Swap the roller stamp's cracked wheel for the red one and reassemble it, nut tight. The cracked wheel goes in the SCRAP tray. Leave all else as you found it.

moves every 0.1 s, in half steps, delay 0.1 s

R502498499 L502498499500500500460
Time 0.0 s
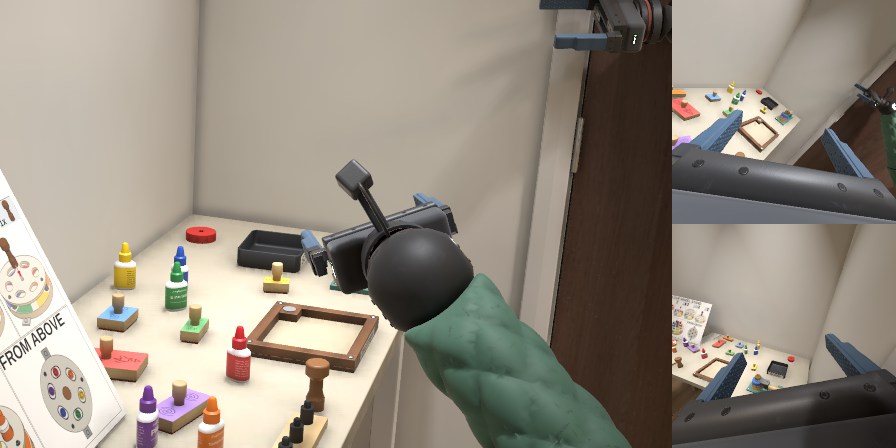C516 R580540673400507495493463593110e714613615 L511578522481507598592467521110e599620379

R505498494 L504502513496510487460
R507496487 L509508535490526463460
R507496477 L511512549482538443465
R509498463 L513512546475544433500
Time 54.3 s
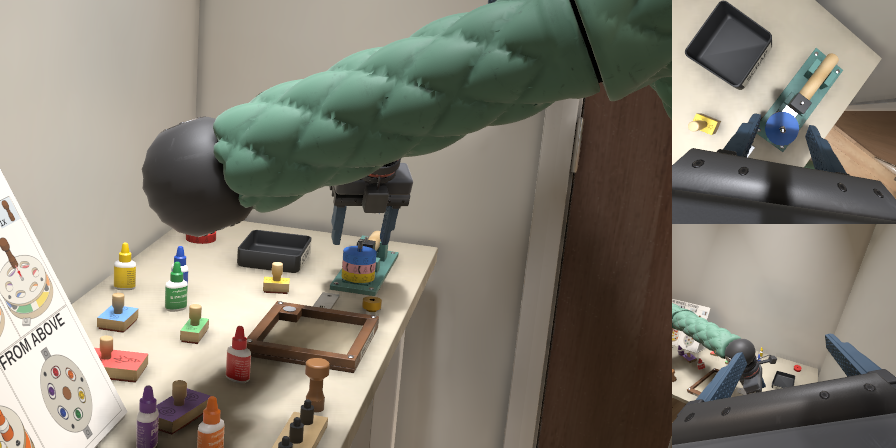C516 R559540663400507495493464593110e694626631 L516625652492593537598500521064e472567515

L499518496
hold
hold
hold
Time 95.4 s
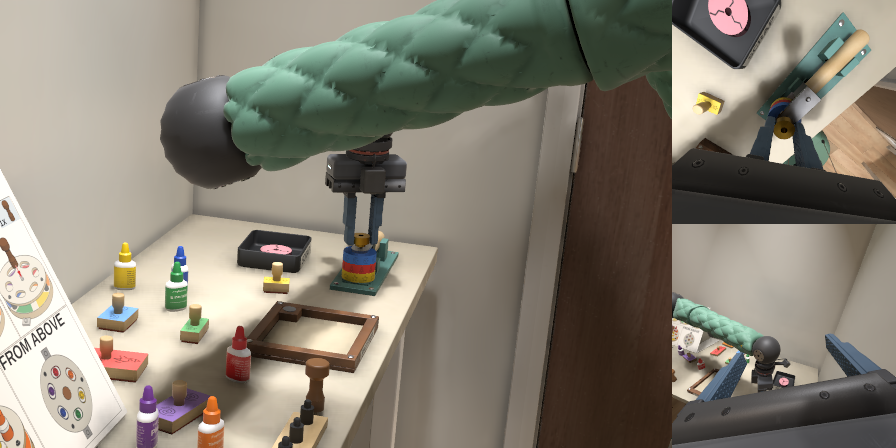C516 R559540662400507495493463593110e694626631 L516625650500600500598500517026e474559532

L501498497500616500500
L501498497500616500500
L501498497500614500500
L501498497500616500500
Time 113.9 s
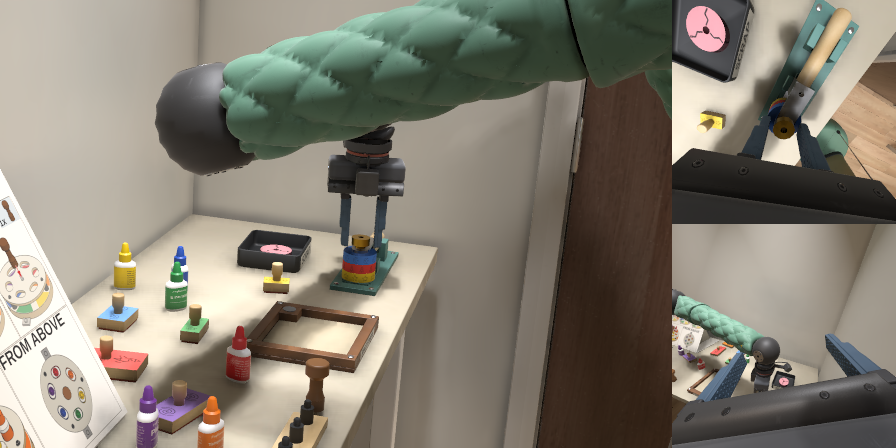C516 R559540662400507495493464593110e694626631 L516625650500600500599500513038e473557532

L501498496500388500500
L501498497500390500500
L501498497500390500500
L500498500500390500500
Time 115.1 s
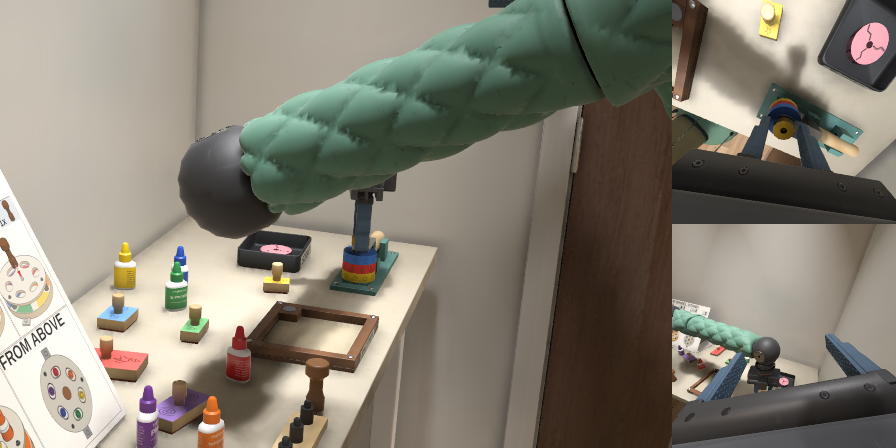C516 R559540662400507495493464593110e694626631 L516625650500600500496500600038e479571529

L501498497
hold
hold
L501498497500506500500
L501498497500542500500
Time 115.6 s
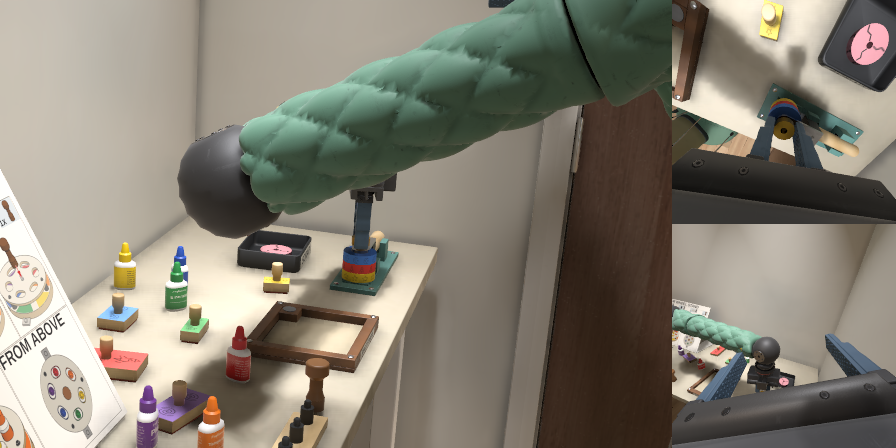C516 R559540662400507495493463593110e694626631 L516625650500600500496500600026e479571529

L501498497500582500500
L501498497500604500500
L501498497500606500500
L501498497500606500500
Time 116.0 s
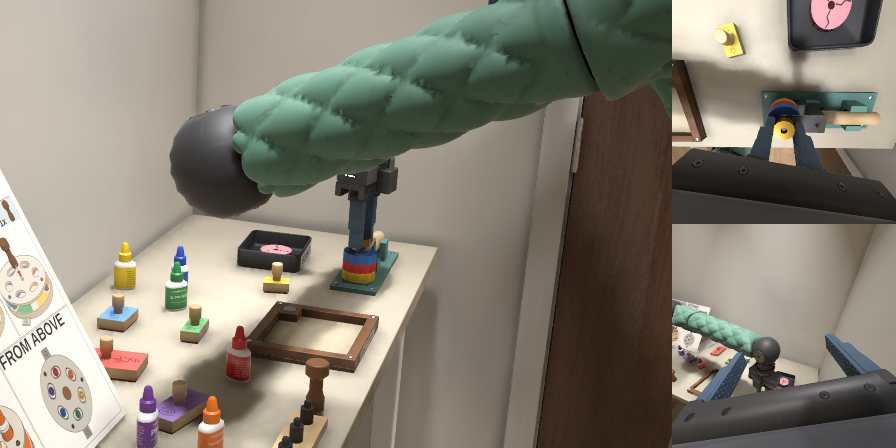C516 R559540662400507495493463593110e694626631 L516625650500600500550500586026e477566530

L501498497500608500500
L501498497502608499500
L501498497502608499500
L501498497500610500500
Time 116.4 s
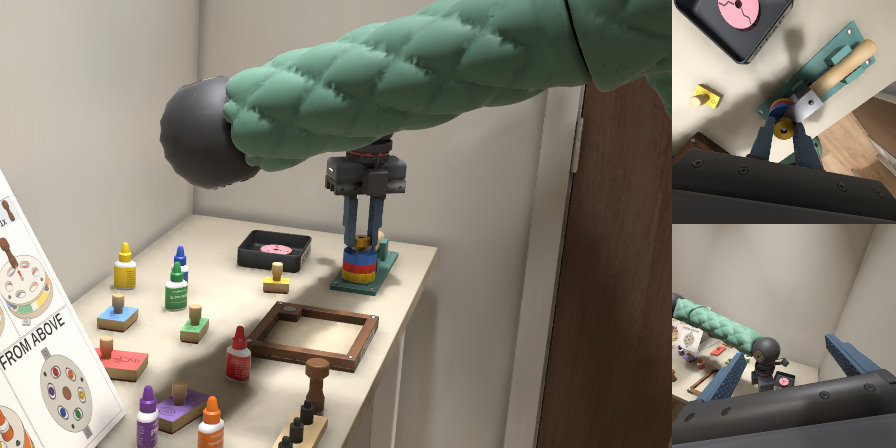C516 R559540662400507495493464593110e694626631 L516625650500600500596500527026e474559532

L501498497500608500500
L501498497500608500500
L499498498500606500500
L499498498500606500500
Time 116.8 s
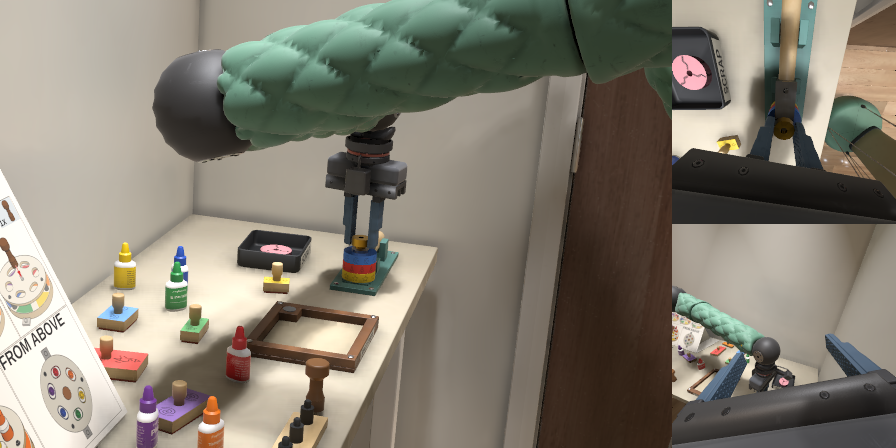C516 R559540662400507495493463593110e694626631 L516625650500600500589500454026e471552533

L499498498500610500500
L499498498500608500500
L499498498500610500500
L501498497500608500500
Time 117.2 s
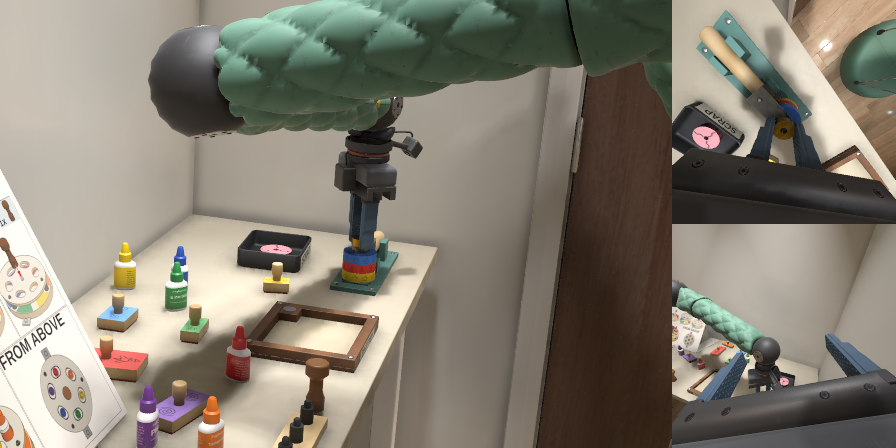C516 R559540662400507495493463593110e694626631 L516625650500600500532500405026e470547535

L501498497500606500500
L501498497500598500500
L499498498499590498500e500478515
L499498498499574498500
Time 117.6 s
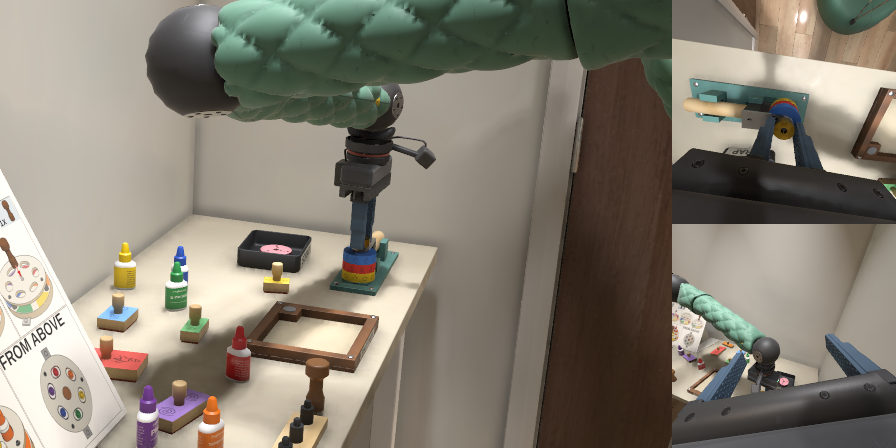C516 R559540662400507495493463593110e694626631 L516625650500600500462500408026e469542536

L501498497500562500500
L501498497501548502500
L501498497500536500500
L501498497500520500500
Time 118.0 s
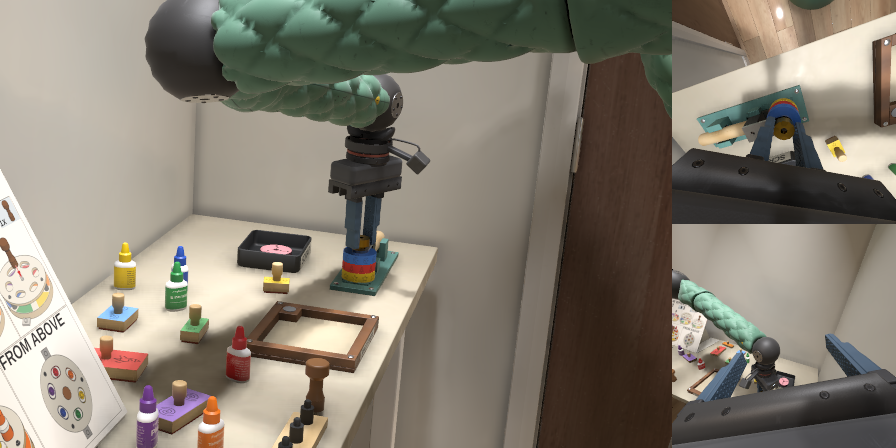C516 R559540662400507495493464593110e694626631 L516625650500600500429500429026e468538538

hold
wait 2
L501498497500504500533
hold
hold
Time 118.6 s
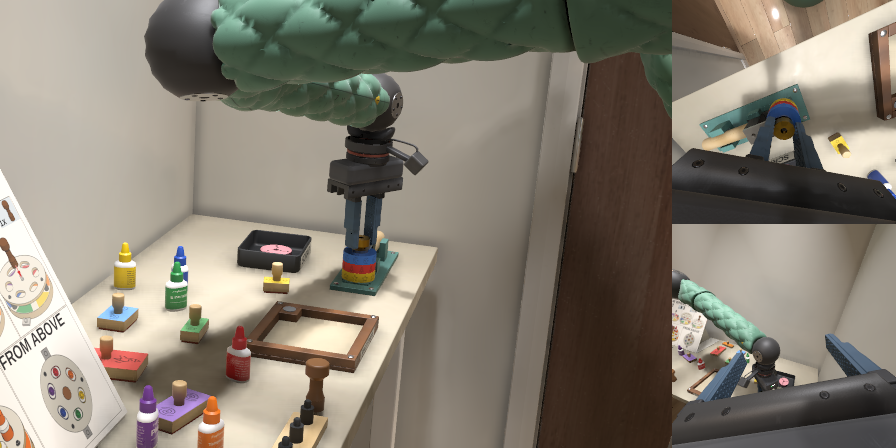C516 R559540662400507495493463593110e694626631 L516625650500600500426500433026e468537538

hold
hold
hold
L499486498
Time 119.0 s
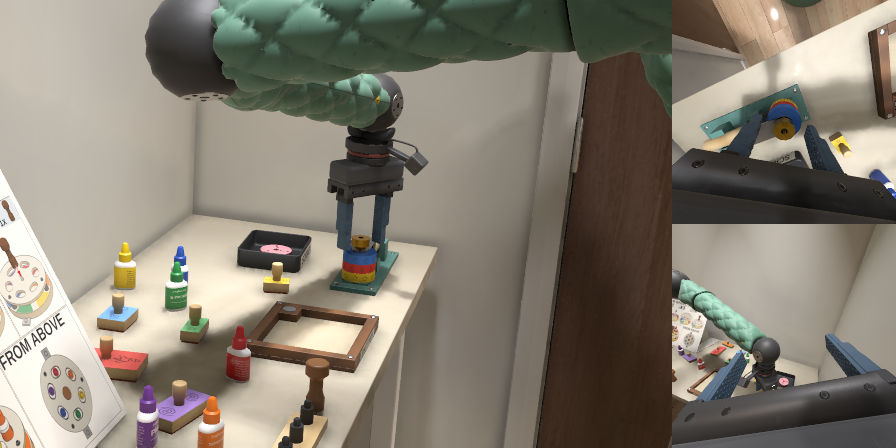C516 R559540662400507495493464593110e694626631 L516626650500600500425500434059e468537538

L499468498
L501448497506486500500
L503436495519464500500
L503432491528450502500
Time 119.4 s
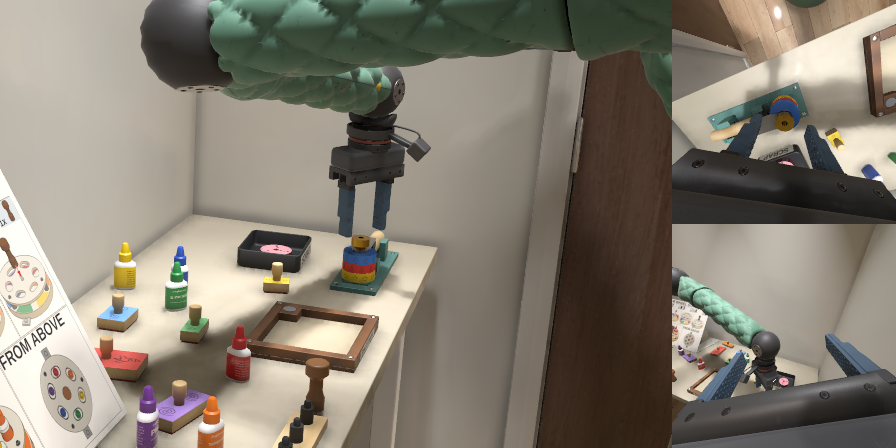C516 R559540662400507495493464593110e694626631 L516619650500600503429502430059e467535537

L507432481532442501500
L512438471532442501500
L517446461532442501500
L518456459528446502500
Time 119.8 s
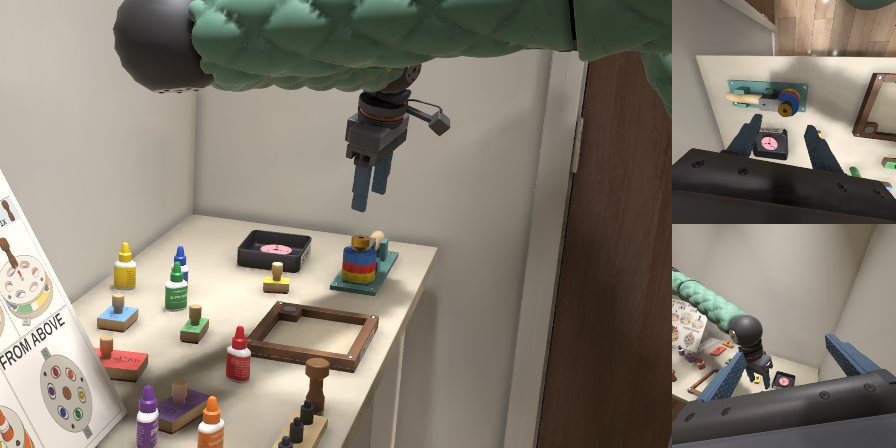C516 R559540662400507495493463593110e695626631 L518606646494597524462519410059e463534525

L518466459525450500500
L513476469519464500500
L507488483511482501500
hold
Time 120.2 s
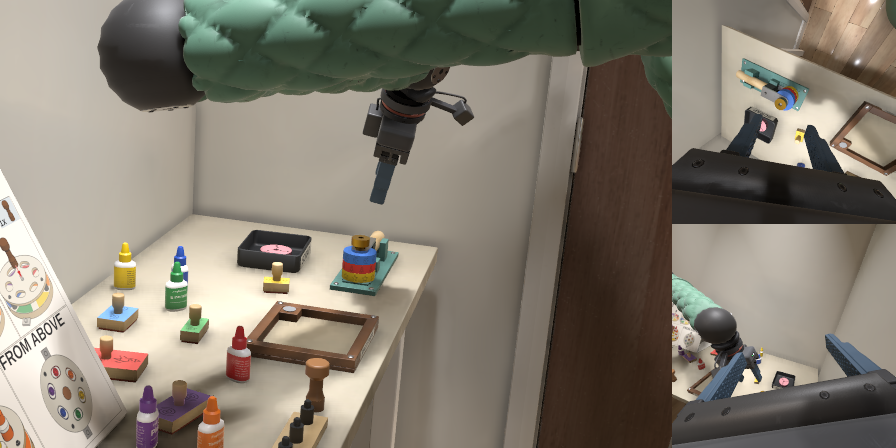C516 R559540662400507495493463593110e694626631 L521600639484592535490534407059e461537515

L502500499
hold
hold
hold
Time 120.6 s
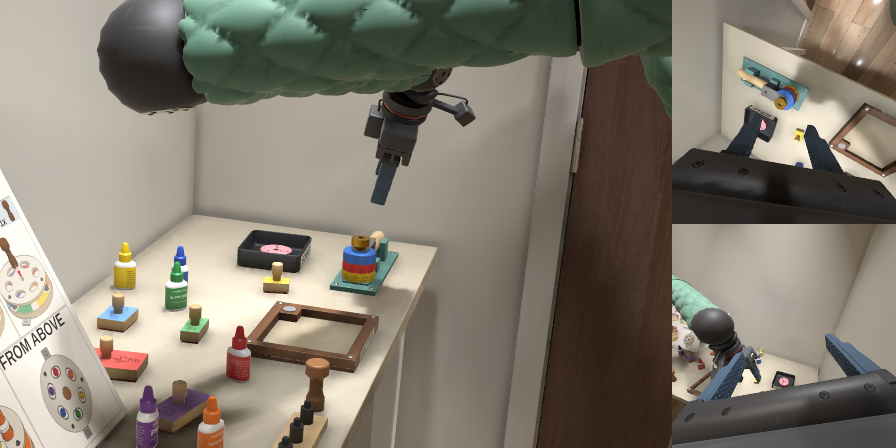C516 R559540662400507495493463593110e694626631 L521600639484592536491535407059e461537515

hold
hold
hold
hold
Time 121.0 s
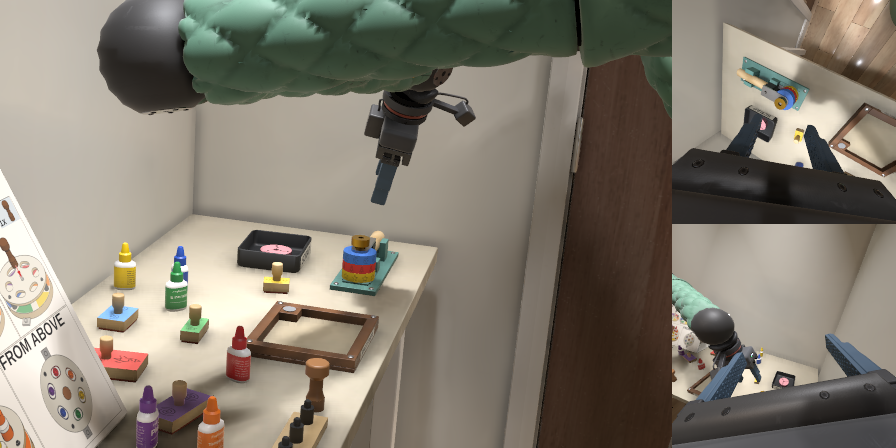C516 R559540662400507495493463593110e694626631 L521600639484592536490535407059e461537515

hold
hold
hold
hold
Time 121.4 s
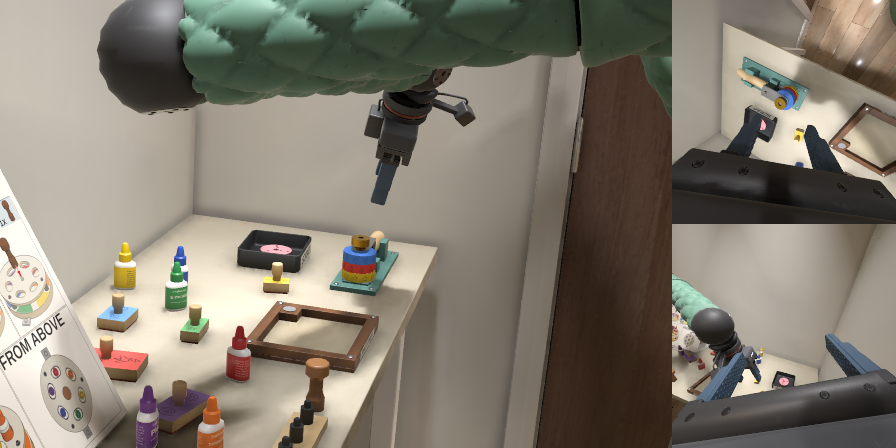C516 R559540662400507495493463593110e694626631 L521600639484592536490535407059e461537515

done
